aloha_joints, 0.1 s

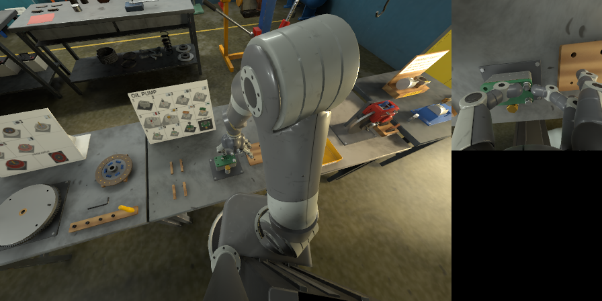R joints -48 20 -21 132 5 35 83, 402 187 80, 1 0 -100, 25 -97 0, 14, tips 0 -19 158, 30 103 173, 0 18 161, -30 103 173. Torso joints 759. Base. Head 8 60. Camera 6 166 792, 50 7 -87, 14 -99 0
[-0.839, 0.341, -0.368, 2.306, 0.086, 0.607, 1.447, 0.09, 0.000, -0.019, 0.158, 0.030, 0.103, 0.173, 0.000, 0.018, 0.161, -0.030, 0.103, 0.173, 0.759, 0.000, 0.000, 0.000, 0.139, 1.047]

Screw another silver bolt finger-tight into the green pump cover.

[-0.730, 0.333, -0.251, 2.301, 0.011, 0.612, 1.049, 0.10, 0.000, -0.020, 0.158, 0.030, 0.117, 0.163, 0.000, 0.018, 0.160, -0.030, 0.117, 0.163, 0.759, 0.000, 0.000, 0.000, 0.139, 1.045]
